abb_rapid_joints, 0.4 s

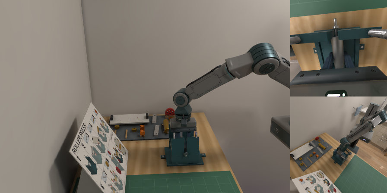R joints -23 55 -42 88 43 55 64, 639 -28 64, 0 2 -100, 99 -12 0, 31. Torso joints 520. Base. Camera 941 1141 753, -11 -93 -35, -99 13 -4
MoveAbsJ [-23.1,54.5,-41.8,87.6,43.2,55.1,64.1], vmax, fine, tool0;
g_MoveTo 31.4;
Set_torso [520.4];
Set_base [0.0,0.0,0.0];

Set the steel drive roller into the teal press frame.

MoveAbsJ [-23.0,54.7,-41.5,87.9,43.5,54.5,63.9], vmax, fine, tool0;
g_MoveTo 19.9;
